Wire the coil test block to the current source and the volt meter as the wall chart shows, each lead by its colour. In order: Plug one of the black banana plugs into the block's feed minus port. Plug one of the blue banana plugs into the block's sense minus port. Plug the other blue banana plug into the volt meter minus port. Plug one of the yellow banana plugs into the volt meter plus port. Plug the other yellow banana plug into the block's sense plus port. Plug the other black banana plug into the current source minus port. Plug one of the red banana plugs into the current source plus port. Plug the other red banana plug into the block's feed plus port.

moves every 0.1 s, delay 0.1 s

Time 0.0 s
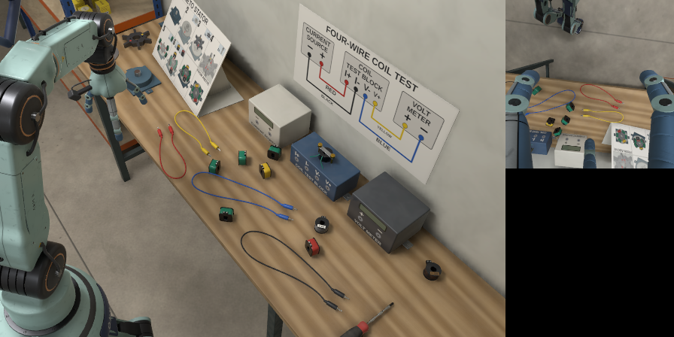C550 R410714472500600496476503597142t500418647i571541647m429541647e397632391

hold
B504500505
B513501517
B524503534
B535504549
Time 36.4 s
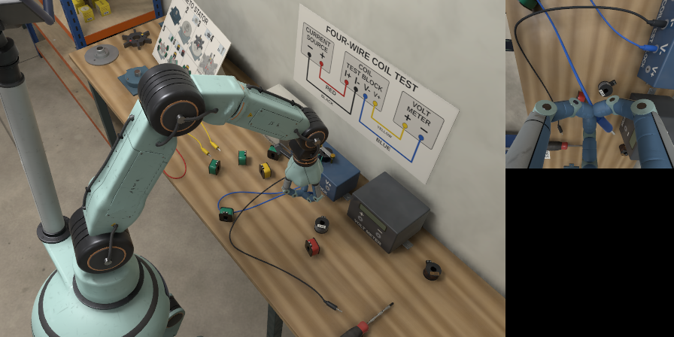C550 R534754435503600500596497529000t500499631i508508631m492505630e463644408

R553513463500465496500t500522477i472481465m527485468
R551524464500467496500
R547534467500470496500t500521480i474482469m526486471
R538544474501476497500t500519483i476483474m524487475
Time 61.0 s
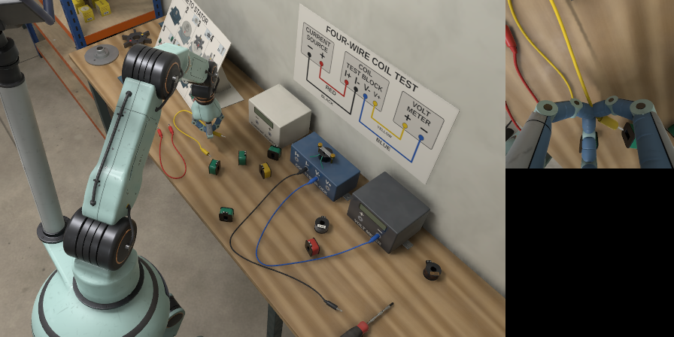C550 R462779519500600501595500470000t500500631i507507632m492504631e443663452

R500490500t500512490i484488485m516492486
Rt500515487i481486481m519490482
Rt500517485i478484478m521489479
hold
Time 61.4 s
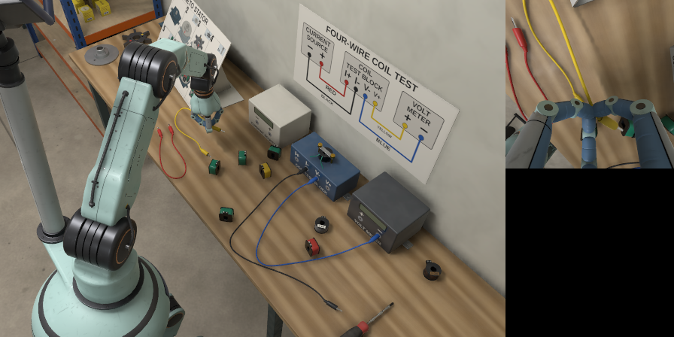C550 R462774519500600501595500470000t500500631i507507632m492503631e443660451

Rm522489479
Ri479484477
hold
hold
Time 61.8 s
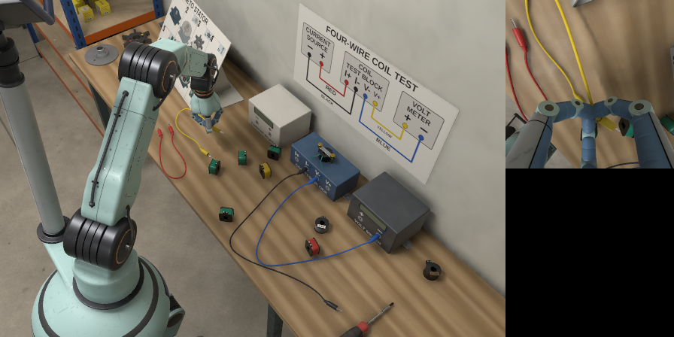C550 R462774519500600500595500470000t500501631i506507632m491503631e443660451

R500495500
R500489500
R500480500
R500472499
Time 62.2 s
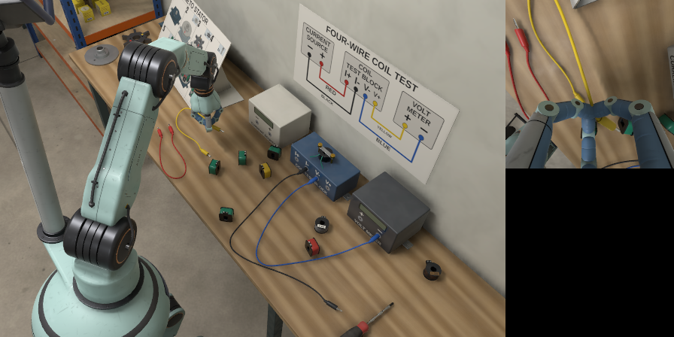C550 R462772519500600501595500470000t500501631i506507632m491503631e443659450

R500462499
R500455500
R500452501
R501450499
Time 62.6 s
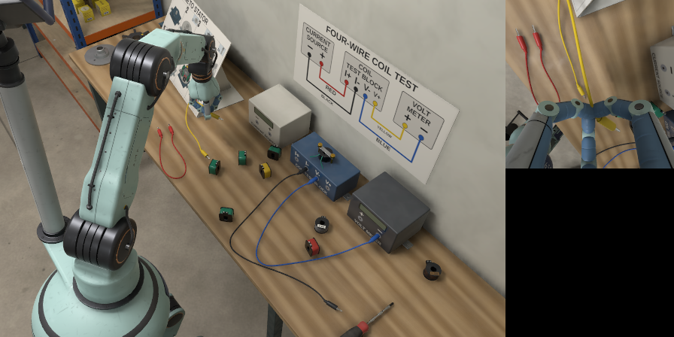C550 R462756519500600501595500470000t500501631i506507632m491503631e441653444

R505451495499498500500t500519482i477483473m525487474
R510452490499496500500t500518483i478484475m524488476
R519455481499494500500t500520480i476483471m526487472
R527460472499491500500t500519481m526487473
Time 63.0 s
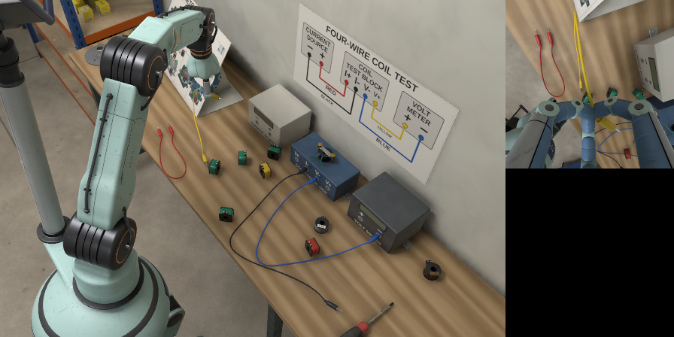C550 R464735517500600500596500472000t500501631i506507632m491503631e439647437

R536468464500488499500t500517484i478484476m524488477
R541478459500487499500t500519482i477483473m525487474
R544487456499486499500i477483474m525487475
R544495456499485499500i477483473
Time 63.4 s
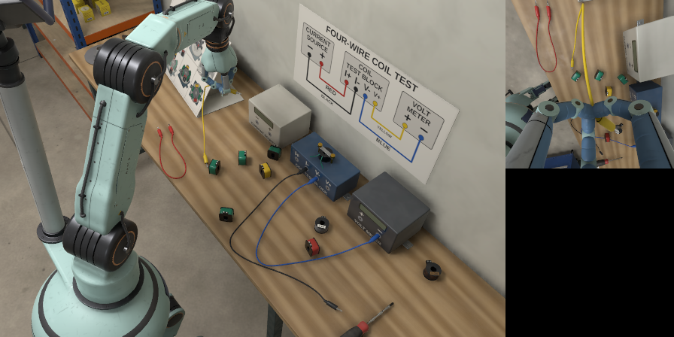C550 R479721502501600501599499489000t500501631i506507632m491503631e441641425

R543499457499485498500t500521479i475482469m528486470
R543500457499485498500t500522476i473481464m529485466
R544501457499485498500
R545500456499485498500
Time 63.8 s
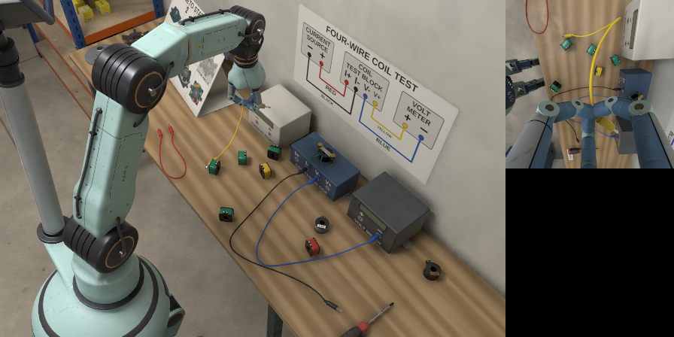C550 R498719483502600501599498511000t500501631i506507632m491503631e444638416

R544500456499486498500
R543501457499486498500
R543502457500485499500
R544504456500485499500
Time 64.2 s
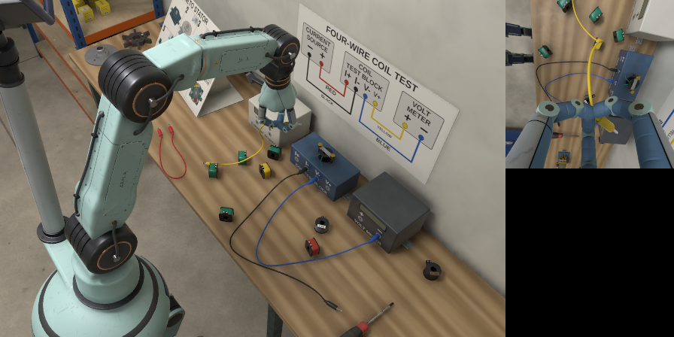C550 R515719466504600501595496530000t500501631i506507632m491503631e448637410

R544511457499485498500
R544520457499485498500
R544532457500485498500
R543540458500486498500
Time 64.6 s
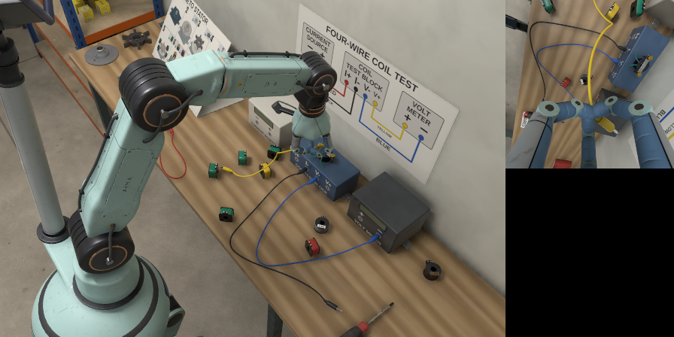C550 R536724445505600502585495553000t500501631i506507632m491503631e456640407

R538545462500487498500
R531548469500489499500
R523550477500492499500
R515549487500496499500
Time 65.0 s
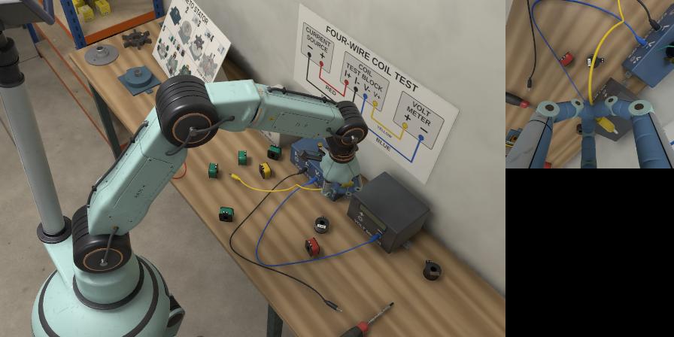C550 R553743428505600504573493568000t500501631i506507632m491503631e471648405

R507549494499498499500
R502549498
R500549501
R501547502
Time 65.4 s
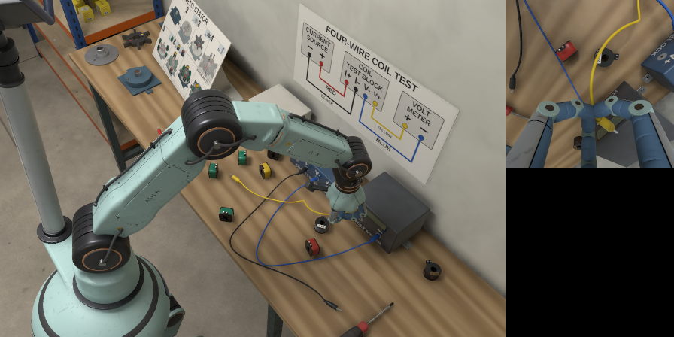C550 R557762424505600504570493571000t500501631i506507632m491503631e480657406

R505539504
R507532505
R506523505t500521478i473481467m528486468
R504514504t500519482i476483473m525487474
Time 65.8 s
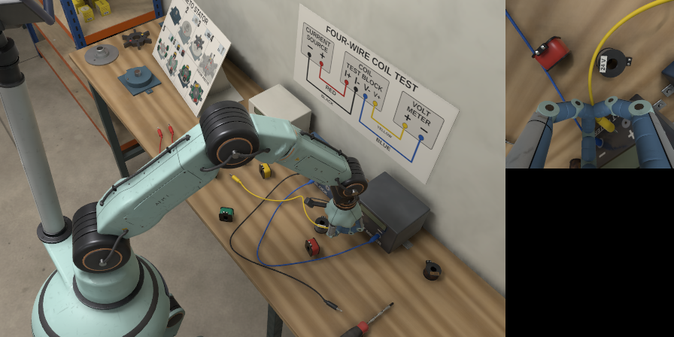C550 R558781425506600504570493571000t500501631i506507632m491503631e488666408

R502506502t500517484i479484477m523489478
hold
hold
Rt500517484i478484477
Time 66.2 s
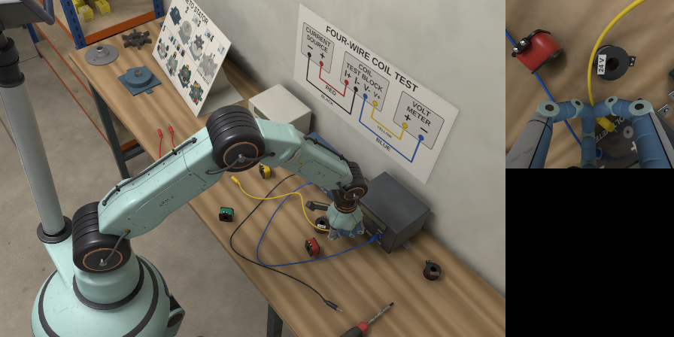C550 R560786426506600504570493571000t500501631i506507632m491503631e490669409

hold
hold
R501500501501497499500
R502500502501495499500
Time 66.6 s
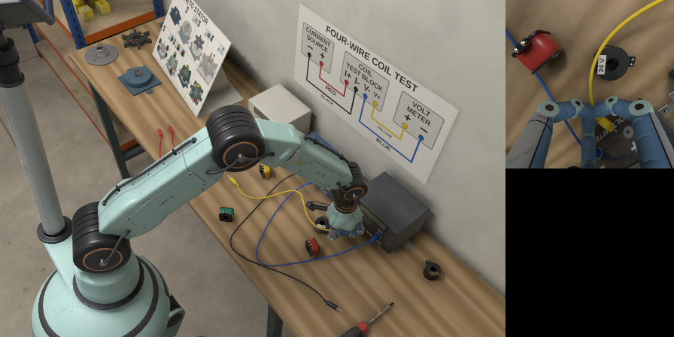C550 R560786426506600504570493571000t500501631i506507632m491503631e489669409

R502500503500494499500
R502501503500493499500
R502501503500494499500
R502500503500495499500
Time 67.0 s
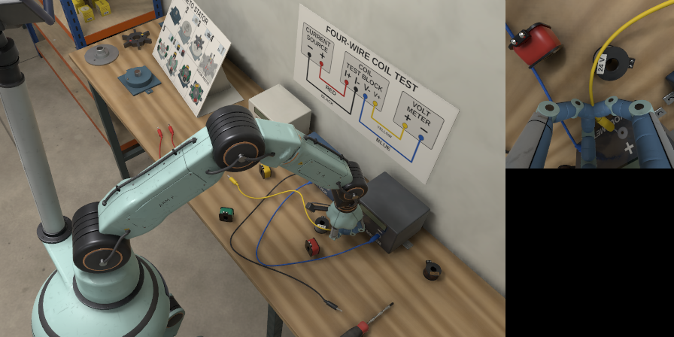C550 R560786427507600505563491577000t500501632i506507632m491502631e490669409

R503500503501496499500
R503500502
R504501501500500500500
R504502502
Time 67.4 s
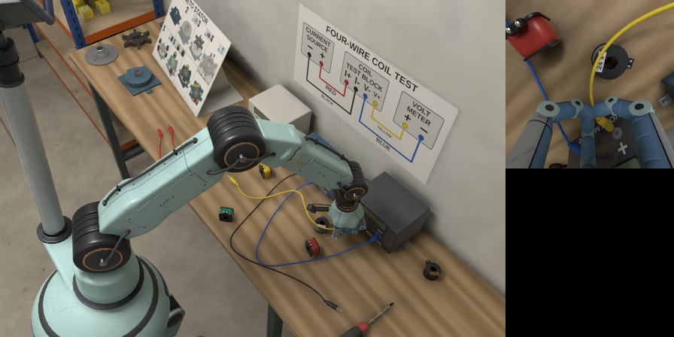C550 R562786429508599507558490581000t500501632i506507632m491502632e490670409

R504502502
R503500502500501500500
R504499503501507500500
R504499504501513500500
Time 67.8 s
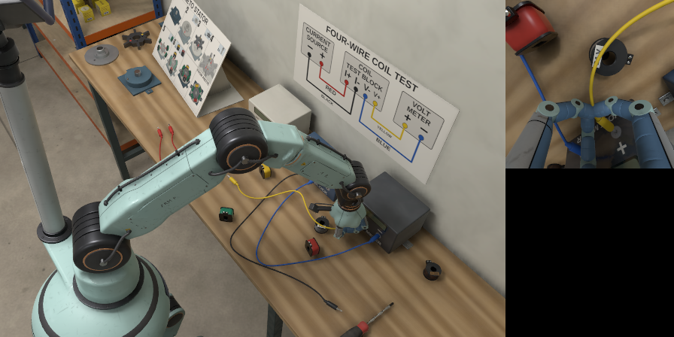C550 R563787429508600506559490580000t500501632i506507632m491502631e491671410

R505500504501515500500t500518483i477483475m525489476
R506500504502514501500t500520480i476484471m527489472
R508500505501509501500t500522477i474483467m529488467
R509499506t500522476i473482465m530487466
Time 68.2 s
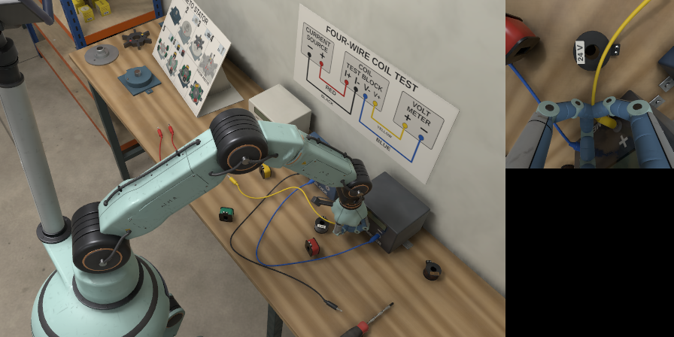C550 R565787431508599507574490567000t500501631i505506631m491501631e491672410

R511498508500501499500
R513498510t500523476
R514499510
R515498510
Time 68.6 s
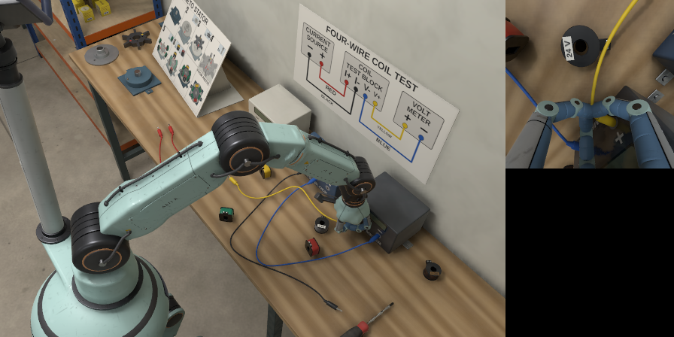C550 R566787432508600506576490564000t500500632i505504631m491499631e493675411

R515498510m530490465
hold
Rt500527474
hold
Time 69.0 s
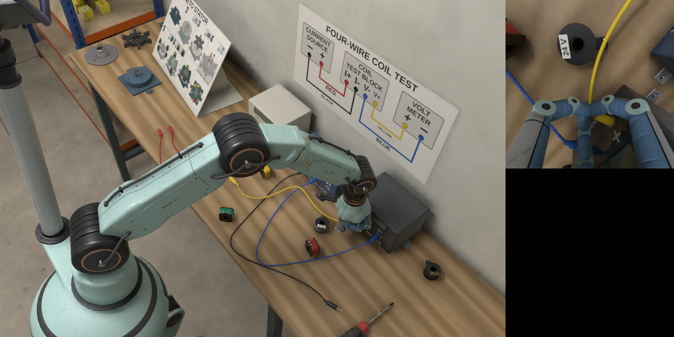C550 R567786433507600506576490564000t500497632i506503632m491496632e493676411

R512499508
R508499504
R503499501
R501499499
R500499499t500526475i473484465m529490465
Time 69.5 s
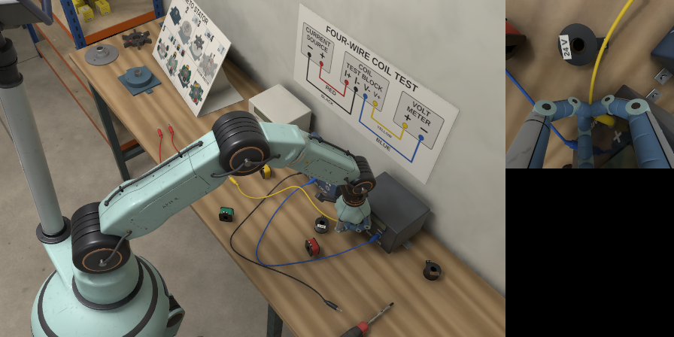C550 R567786432508599506576489564000t500497632i506503632m491497632e492674411

R500499499t500518483i478487475m524492475
Rt500501494i493495491m510500491
Rt500489500i505502500m498507500
Rt500487500i506503501m497508501
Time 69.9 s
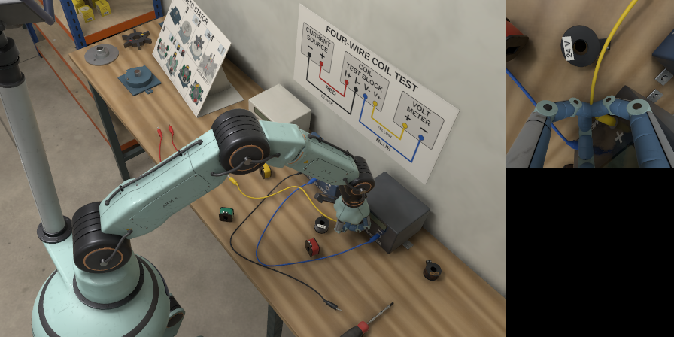C550 R566786432509599506576489564000t500498632i506505632m490498632e492673411

Rt500488501i506503502
Rm499505501
Rt500499500i501501500
R500499500t500500501i501501500m499502500
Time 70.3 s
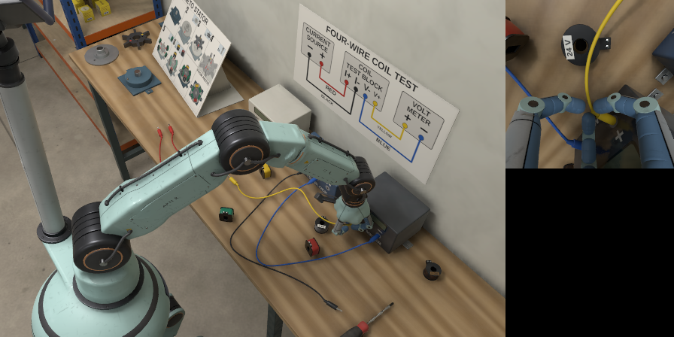C550 R566786432509599506576489564013t500484632i513507633m488506633e492673411

R499495499t500501500
R496489498500499500500
R489480498500496500500
R480474501500492501500
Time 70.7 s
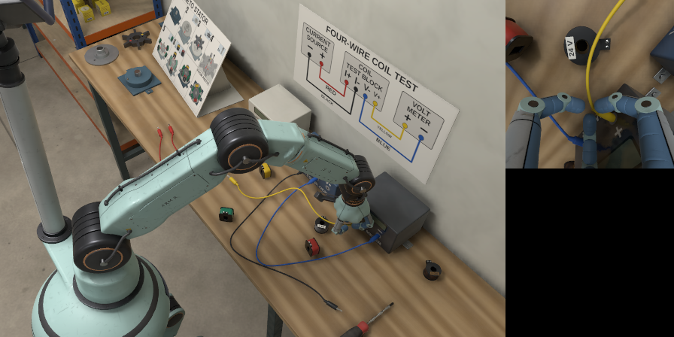C550 R566784432509599506576489565015t500485633i514508633m487507633e491671410

R470475509500485501500
R461482517499477501500t500495500i504502500m495503500
R453490526498470501500
R448497533498465501500
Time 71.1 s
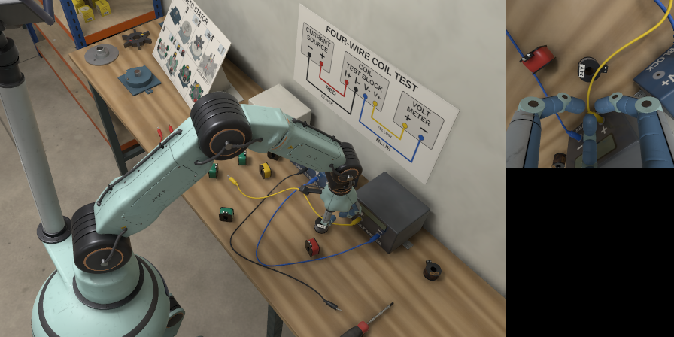C550 R553774435507599508560490580016t500484632i514508633m486508633e482660410

R447500536497463501500
R446500536497462501500
R445500536498461501500
R445500536498462501500
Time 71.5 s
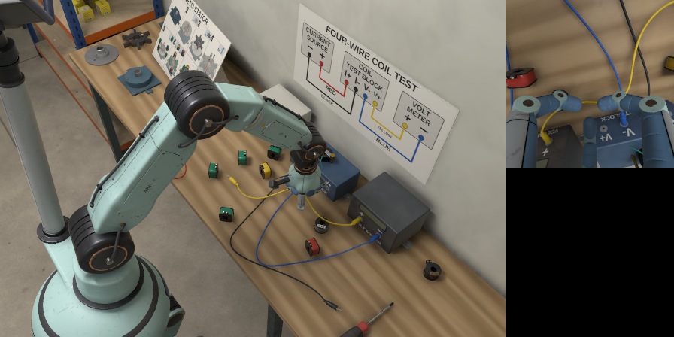C550 R530773450502600506509494599025t500480632i517510633m482510633e471652417

R446500536498463501500
R446500536498462500500
R447500535498463499500
R451500532498467499500
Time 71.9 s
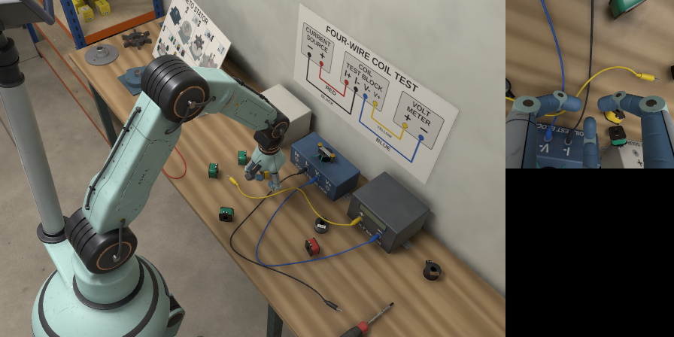C550 R506773466500600503452497588025t500480632i518510633m482510633e460648423

R460500526499473500500
R471501519499480500500
R483503511500488500500
R493505505500495501500
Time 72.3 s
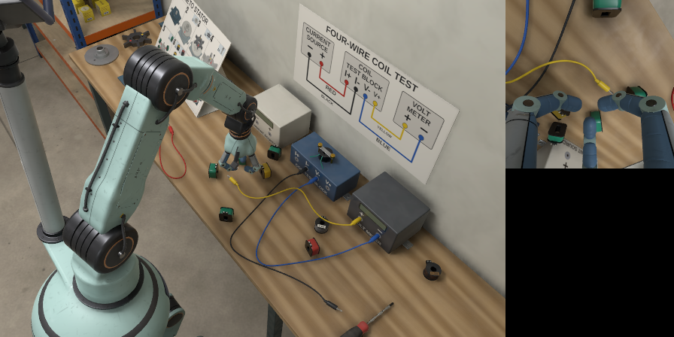C550 R488773477501600500420501561025t500480632i518510633m482510633e453647428

R498504502500498501500
hold
hold
hold
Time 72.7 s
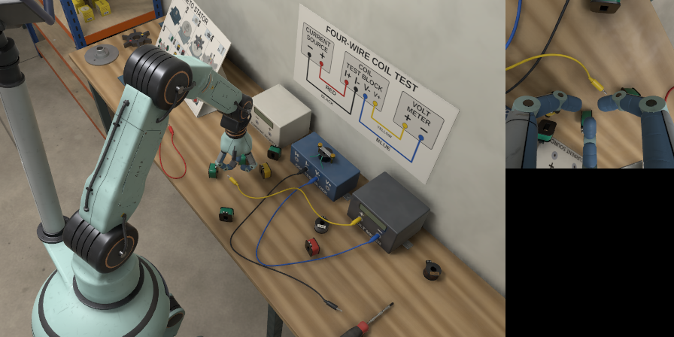C550 R486775479500600500417500556025t500480632i518510633m482510633e453648430

R501504495501498500500
R501508490501496500500
R501514490500496500500
R501521493500497499500
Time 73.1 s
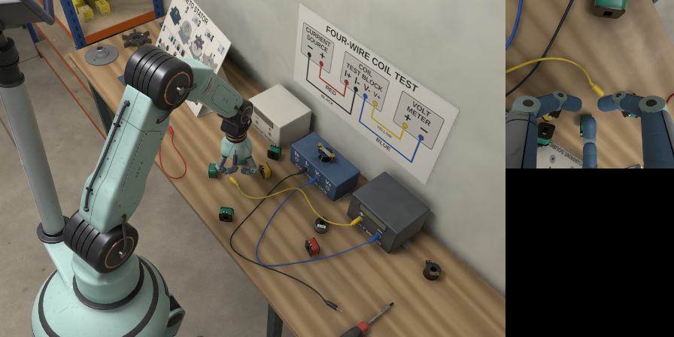C550 R487777476500600501415499553025t500480632i518510633m482510633e453648429

R501528496
R500531499
R500528500
R500523500
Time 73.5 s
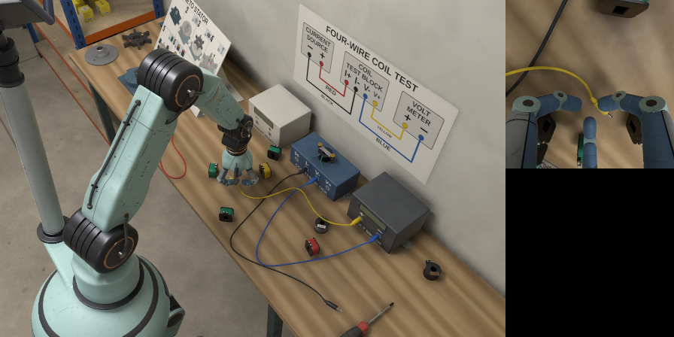C550 R487789475500600501414500552025t500480632i518510633m482510633e457653434

R500516500
R500510500t500505500i495497500m504497500
R500504500
R500502500t500505500m504498500
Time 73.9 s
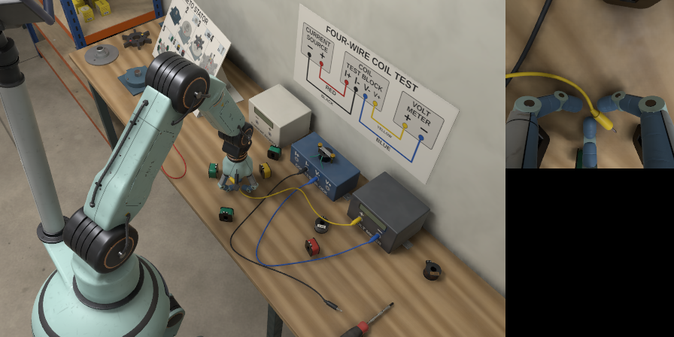C550 R487795475501600501414500552023t500481632i517510632m483510633e460658437

Rt500504500i496498500m504498500
Ri496498500m504498500
Rt500503500m504498500
Rt500504500i501501500m499500500
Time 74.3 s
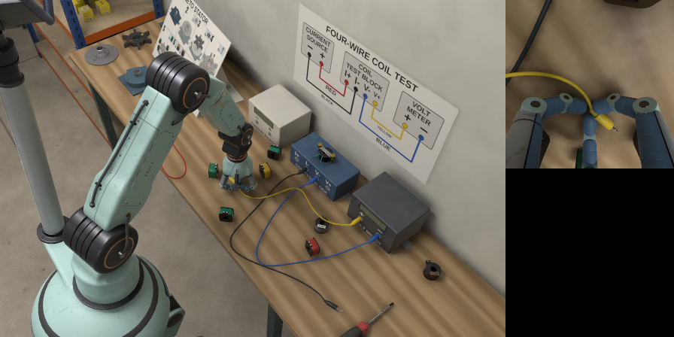C550 R487795475501600501414500552011t500487632i511506632m488507632e460658437

Rm499501500
Rt500504500
Rt500504501i501501501
hold
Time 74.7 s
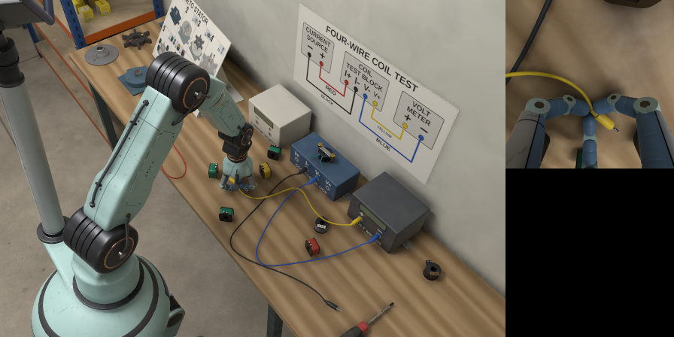C550 R487795475501600501414500552008t500492632i512507631m488507632e460658437

Rt500504501
Rt500504501
Rt500504501
Rt500505501
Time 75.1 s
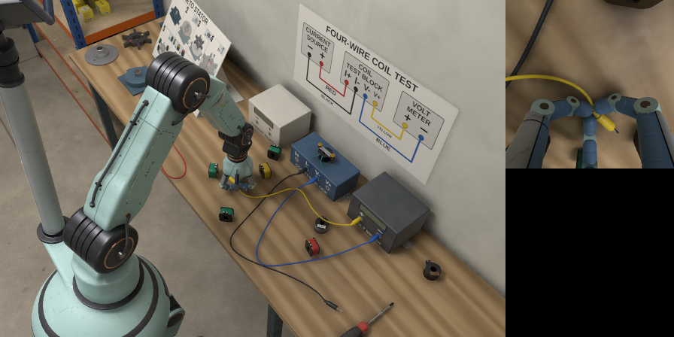C550 R487795475501600501414500552006t500496632i512508632m487507632e460658437

Rt500509493i488492491m513493491
Rt500517484i477485478m524486478
Rt500522476i470481465m529483467
Rt500520480i473481470m525485472
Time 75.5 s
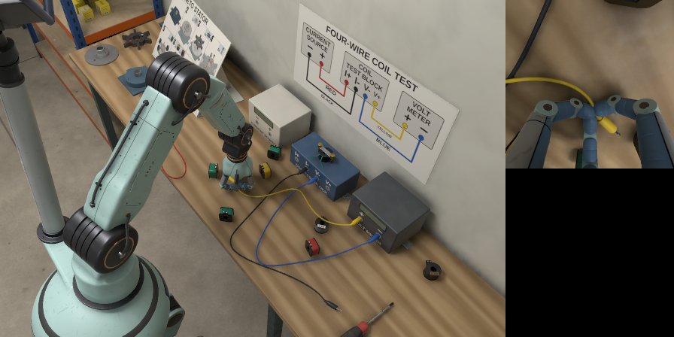C550 R487795475501600501414500552000t500500630i509508630m493505630e460658437

R500498500t500517484i477483476m522487477
R500495500t500515486i479485480m519488480
R500490500t500516486i478485480m520488480
R500484500
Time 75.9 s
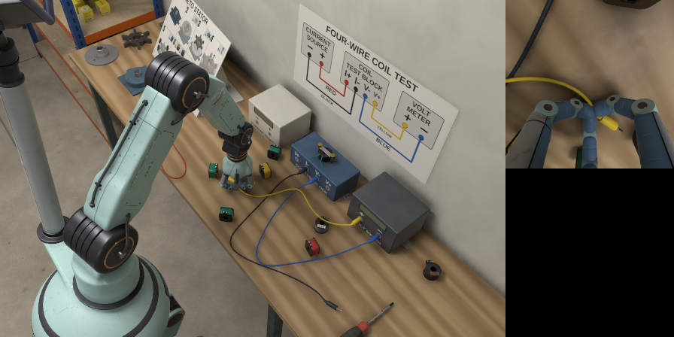C550 R487794475501600501414500552000t500500631i509507631m493504631e460657437

R499478500t500514489i481487484m517491484
R499475499t500511491i484489488m513492488
R500472499t500513489i482488485m515492485
R501471500t500515486i479486481m518490481
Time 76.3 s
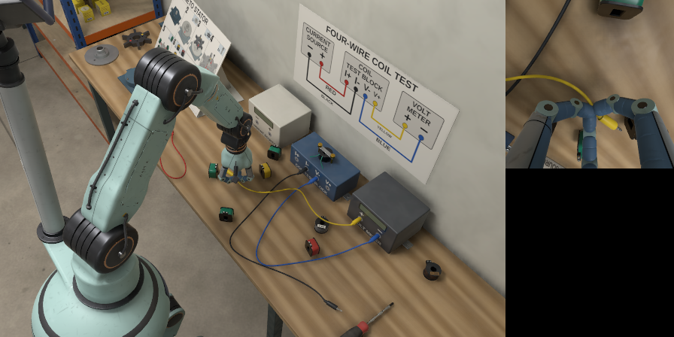C550 R487786475501600501414500552000t500500632i510507632m493504632e456652433

R500475501t500518484i477485477m521488478
R500482500
R500490500
R500497500i477484477
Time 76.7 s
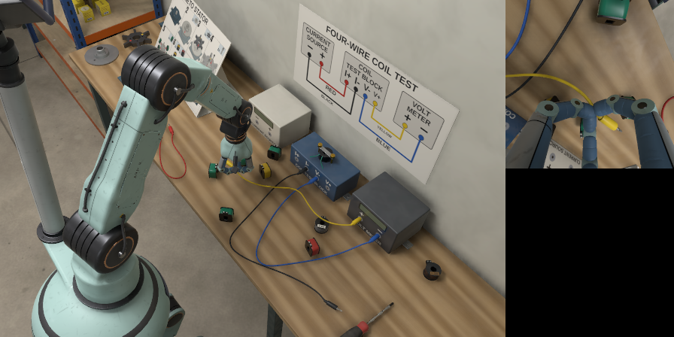C550 R487775475501600501414500552000t500500632i509508632m493504632e452647427

hold
hold
hold
Ri476484477
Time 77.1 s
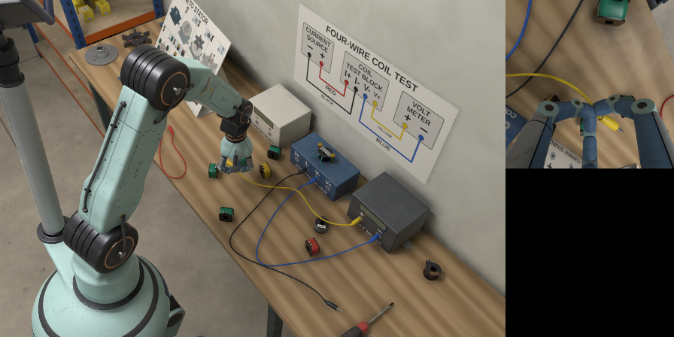C550 R487774475501600501414500552000t500500632i509508632m493504632e452646427

R500500500t500516485i478485479m520489480
R500497500t500513489i482487485m516491485
R501494500t500512490i483488486m514492487
R504492498500504501500
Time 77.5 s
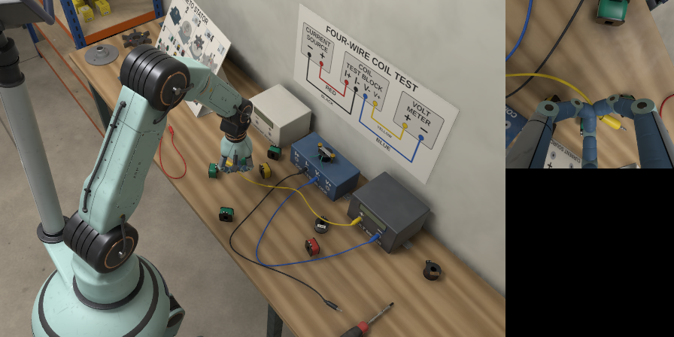C550 R487773475501600501414500552000t500500632i510507632m492504632e452646427

R509492495500509501500m515492486
R518495492500517500500
R526499489500525500500
R532500485500532500500
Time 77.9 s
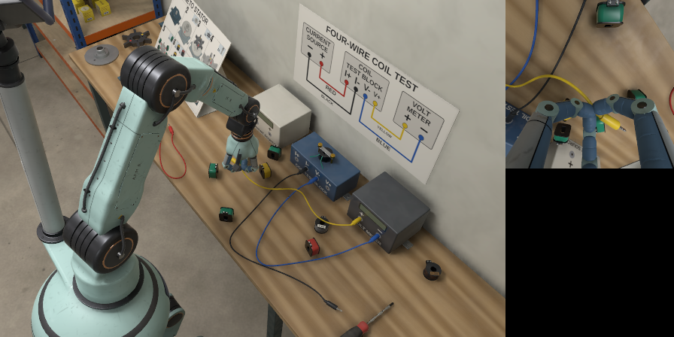C550 R492771472500600501426500567000t500500633i510507633m492504632e453645425

R537500482500538500500
R540500481500540500500t500514488i481488483m517491484
R541501481500540500500t500516485i478486479m520489480
R541500481500541500500t500518482i475485475m523487476
